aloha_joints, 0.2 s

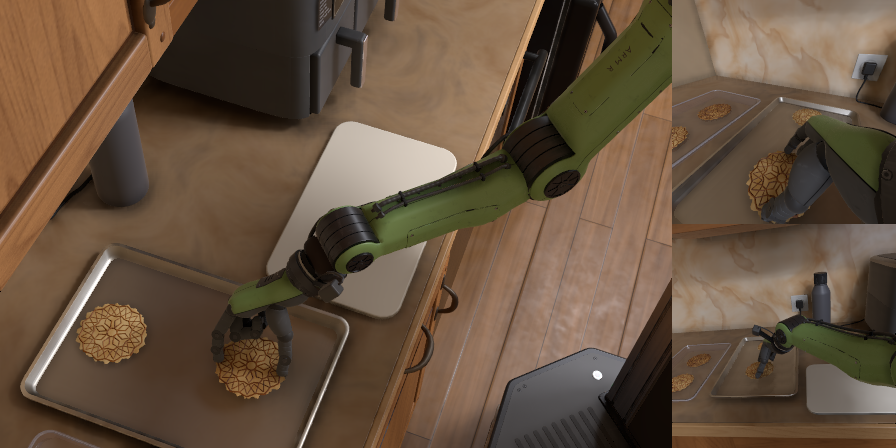R joints 30 1 59 -42 48, 701 -150 958, 32 42 -85, 80 -60 0, 51, tips 15 2 125, 15 90 125, 6 45 63, -10 42 56. Torso joints 886. Camera 891 469 2169, -26 -52 -81, -91 41 3
[0.522, 0.022, 1.037, -0.734, 0.831, 0.53, 0.015, 0.002, 0.125, 0.015, 0.090, 0.125, 0.006, 0.045, 0.063, -0.010, 0.042, 0.056, 0.886]

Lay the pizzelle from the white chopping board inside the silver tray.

[0.563, 0.017, 0.909, -0.647, 0.819, 0.37, 0.015, 0.012, 0.125, 0.015, 0.080, 0.125, 0.006, 0.045, 0.063, -0.010, 0.041, 0.057, 0.886]
